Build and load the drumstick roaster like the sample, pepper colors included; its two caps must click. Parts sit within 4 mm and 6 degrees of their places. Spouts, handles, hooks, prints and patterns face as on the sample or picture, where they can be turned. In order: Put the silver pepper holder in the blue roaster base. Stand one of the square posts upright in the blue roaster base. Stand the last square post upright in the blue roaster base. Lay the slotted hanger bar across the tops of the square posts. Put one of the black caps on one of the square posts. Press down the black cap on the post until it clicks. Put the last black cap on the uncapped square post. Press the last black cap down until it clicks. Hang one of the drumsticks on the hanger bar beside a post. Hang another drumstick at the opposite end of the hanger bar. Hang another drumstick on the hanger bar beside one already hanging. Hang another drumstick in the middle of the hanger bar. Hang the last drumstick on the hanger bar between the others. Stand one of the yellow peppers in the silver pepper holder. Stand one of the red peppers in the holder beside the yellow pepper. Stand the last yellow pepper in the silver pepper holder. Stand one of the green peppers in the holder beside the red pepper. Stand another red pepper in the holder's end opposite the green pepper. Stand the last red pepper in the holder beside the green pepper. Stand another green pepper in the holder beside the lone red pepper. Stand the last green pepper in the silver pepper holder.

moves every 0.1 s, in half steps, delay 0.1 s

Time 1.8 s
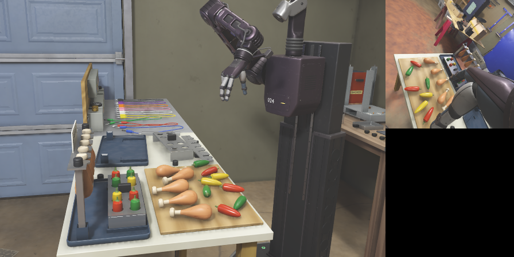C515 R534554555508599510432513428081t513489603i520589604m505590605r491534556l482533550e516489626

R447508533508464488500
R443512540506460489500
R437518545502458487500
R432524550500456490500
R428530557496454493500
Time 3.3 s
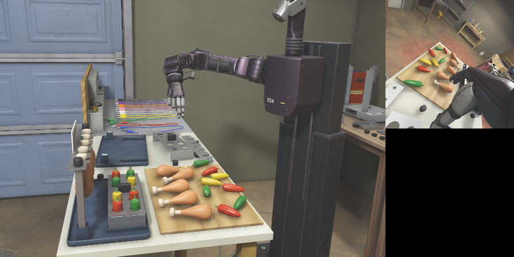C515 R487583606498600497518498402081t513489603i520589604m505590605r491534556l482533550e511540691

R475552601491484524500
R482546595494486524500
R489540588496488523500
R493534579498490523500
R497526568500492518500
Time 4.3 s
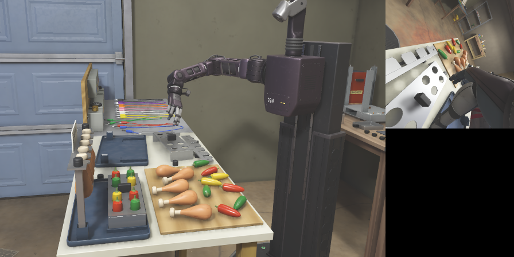C515 R480599641468594488536500407081t513489603i520589604m505590605r491534556l482533550e533545709

R502500498
hold
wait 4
R501498496
hold
hold
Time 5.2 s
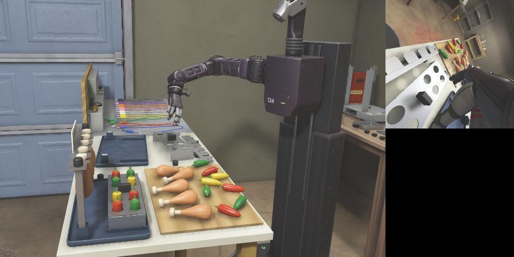C515 R480599641468594488536500407081t513489603i520589604m505590605r491534556l482533550e533545709

hold
Rt500509501i500488501m500491500
Rt500512501i500485501m500488500
R502502498t500513501i500487500m500488500
Rt500512500i500489500m500488500
R502504498t500512500i500488500m500488500
Rt500513500i500488500m500488500
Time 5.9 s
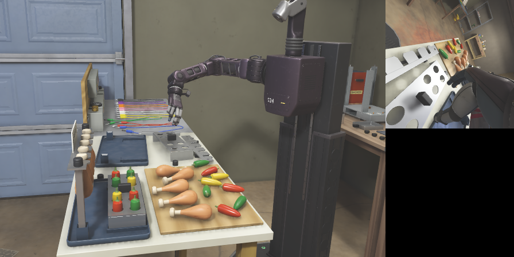C515 R480600641468594488536500407050t513507605i520568606m505572605r491534556l482533550e533545709

Rt500512500i500495500m500488500
R500502500t500505500i500495500m500495500
Rt500503500m500495500
R502502498i500498500m500498500
R502502498t500509498i500496499m500494498r500500499l501500499
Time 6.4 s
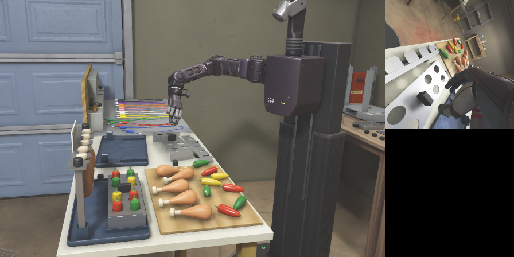C515 R480600641468594488536500407031t513517605i520560605m505560605r491534556l482533550e533545709

R502504498t500504499i500497499m500498499l501500500
Rt501511498i500494499m500495499r500500498l500500499
Rt500497501i500502501m500502501r500500501l500500501
R500502498i500503501r500500501
hold
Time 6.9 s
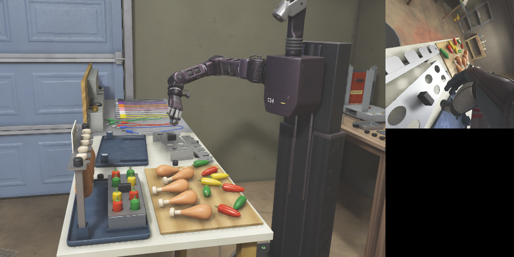C515 R480601641468594488536500407024t513522604i520558605m505558605r491534556l482533550e533545709

R502502498
R502504498
R502514500
R502528500
R500542500
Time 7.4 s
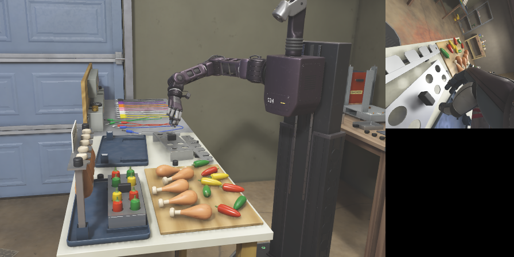C515 R480604642468594488536500407027t513520605i520559606m505559605r491534556l482533550e532546708

R500552498500502502500
R500554498
R502550500t500506500i500494500m500495500
R500536500
R502522498t500506500i500494500m500495500
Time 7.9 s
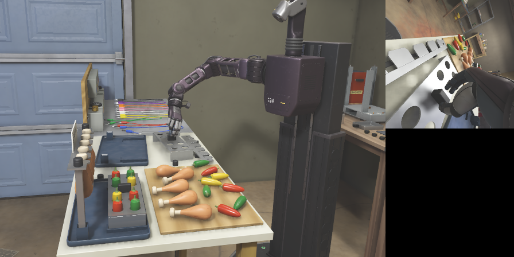C515 R480616642468594488535500406020t513523605i520555606m505556605r491534556l482533550e529546706

R502508498t500505500i500494500m500495500
Rt500504500i500494500m500495500
Rt500499500i500494500m500495500
Rt500502499i500497499m500499499
Rt501511497i499494498m500496498r500500499l500500499
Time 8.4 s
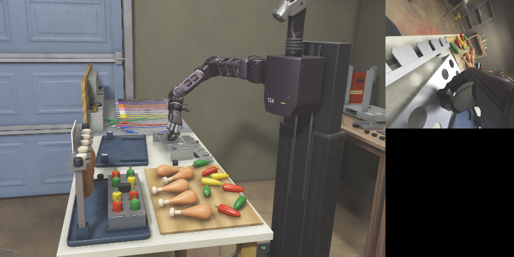C515 R480617642467594488535500406013t512525605i520550606m505551605r491534556l482533550e528546706

Rt502522492i498492496m500494496r500500497l500500498
Rt503526489i498488495m499491495
R502496498t503525490l501500498
R502482498m499490496r500500498l501500498
R497464496t503523490i497487495r500500498
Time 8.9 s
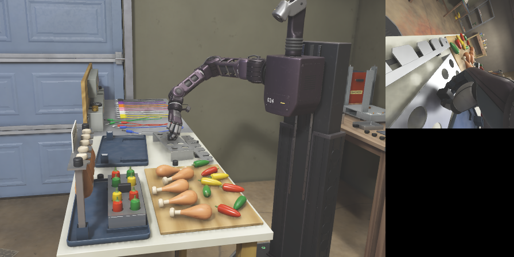C515 R480617642468594488535500406010t513528604i521550606m505550604r492534553l482533548e529546706

R481442496500502500500r500500498l500500498
R458428492500506500500
R424438486502512500500r500500498l500500498
R394456480502516500500
R377478477500518500500
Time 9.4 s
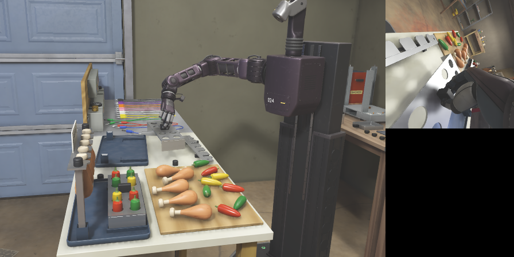C515 R466604640467594491528501404010t513528604i521550606m505551605r492534550l482533545e523545702

R373494478500520500500r500501498l500501498
R386512482500518502500
R403524484500514502500
R439532490500510502500
R470534494r500501499l500501499
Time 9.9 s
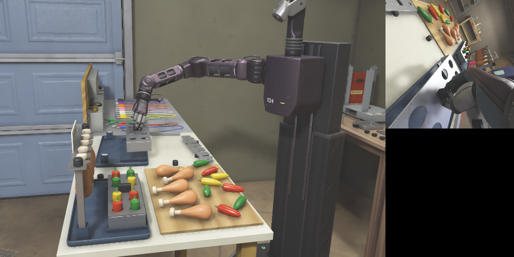C515 R440607636467594495516500401010t513528604i521550606m505551605r492535548l482534543e507546685

R494522499
hold
hold
R504498499500500502500
hold
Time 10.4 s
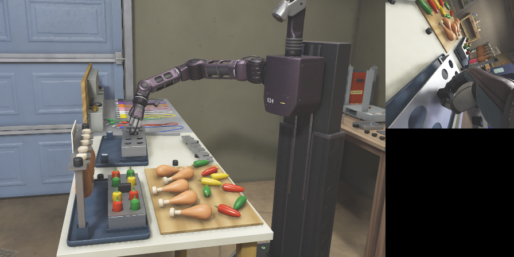C515 R439610636466594495515500401010t513528604i521550606m505551605r492535547l482535542e506548684

hold
R502498498e497492496
R502500498
R500504498
R502508500
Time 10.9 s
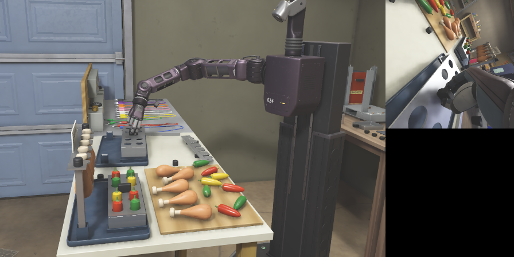C515 R438611636466594495515500401010t513528604i521550606m505551605r492535547l482535542e505547683

R504514499
R504516497
R504518499
R502516500
Rt502522491i497486494m500489495r499501500
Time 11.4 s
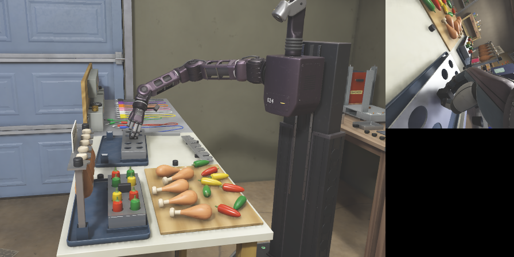C515 R438616636466594495515500401010t513528604i521550606m505550605r492535547l482535542e505549682

hold
hold
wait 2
R504494499
R504490499
R504490499
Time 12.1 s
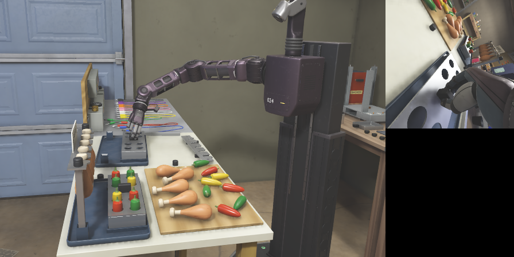C515 R439616636466594495515500401010t513528604i520550605m505550605r491536547l481535542e505549682

hold
R504500501
R502506502t502518493i498490496m499493496
Rt500506498i499496499m500497499
Rt500499500i500501500m500501500
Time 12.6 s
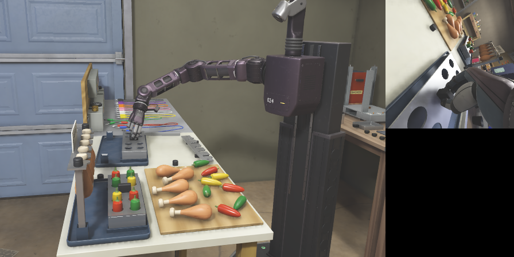C515 R439616636466594495515500401011t513527604i520550606m505551605r491536547l481535542e505549682

Rt500497500i500503500m500503500
Rt500496500i500505500m500505500
Rt500492500i500510500m500509500r500498502l500499503
Rt500494500i500507500m500506500r500499503l500499502
Rt500497500r500498506l501498505
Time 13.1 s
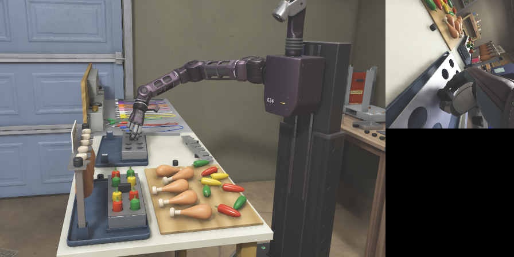C515 R439617636466594495515500401028t512519604i520559606m505559605r491535549l481534544e505549682

Rl500499502
Rr500500502l501498503
R502496498r500500502l501499502
R502480498l501499502
R504462497t500499500m500501501
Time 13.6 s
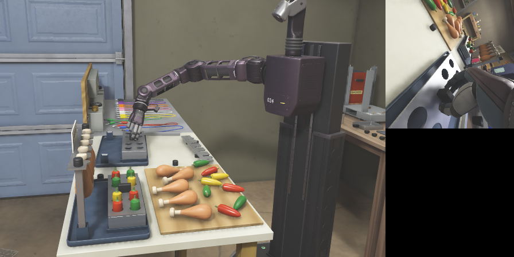C515 R439614636466594495515500401028t512519604i520560606m505559605r491534554l482532549e505549682

R504448499r500500502l500500501
R504450499m500501500
R502468500
R502486500l500501501
hold
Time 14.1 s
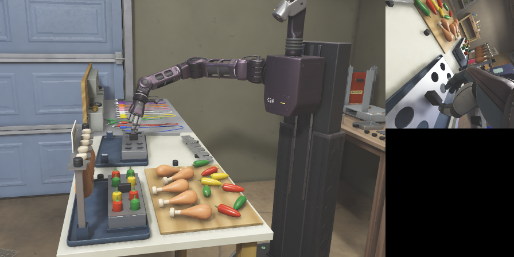C515 R439607636466594495515500401029t512518604i520560606m505560605r491534556l482533550e506546685

hold
hold
B499498500
B497492502
B494483504
B491474506
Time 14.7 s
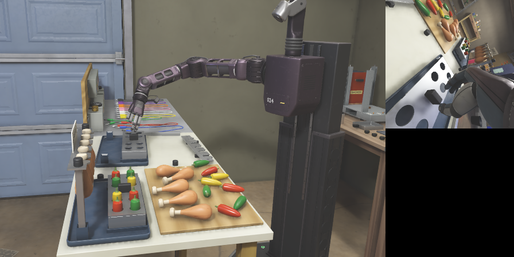C515 R437606639466594495516501401029t512518604i520560606m505560605r491534556l482533550e505546687

B488466508
B486458509
B484451511
B482447512
B481444513
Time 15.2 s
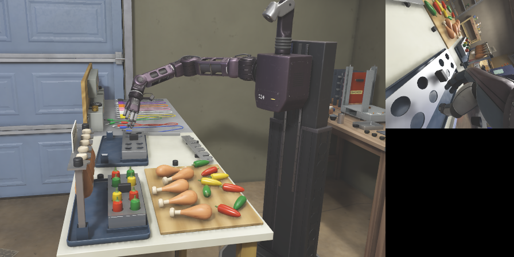C515 R430607655466594494519500402029t512518604i520560606m505560605r491534556l482533550e496546706

B480441513
B480440513
B480441513
B481444513
B482447512
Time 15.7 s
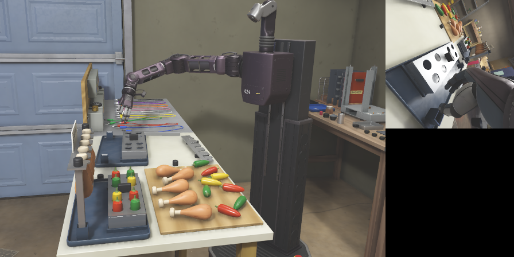C515 R418607680466594492524500403029t512518604i520560606m505560605r491534556l482533550e482546732

B483452511
B485458510
B488466508
B491473506
B494482504
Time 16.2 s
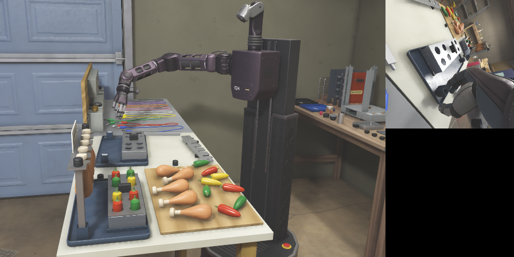C515 R411607693467594491527500404029t512518604i520560606m505560605r491534556l482533550e472546749

B497491502
hold
hold
hold
hold
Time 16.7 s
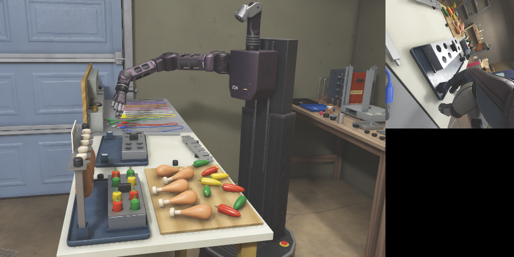C515 R410606694467594491527500404029t512518604i520560606m505560605r491534556l482533550e471546751

R517502503500500498500
R537504503501502494500
R560506505506508480500
R578508505510512466500
R589510505510514455500
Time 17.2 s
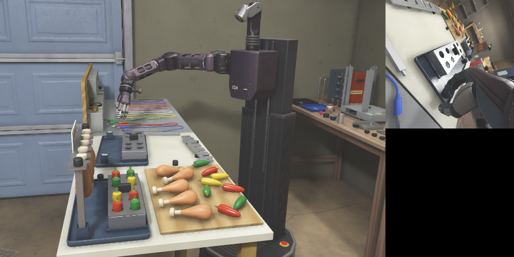C515 R420608695478597495523500403029t512518604i520560606m505560605r491534556l482533550e473545756

R593512506509516451500
R593514508508516449500
R593516508508516449500
R589524507506516450500
R581532507503514455500
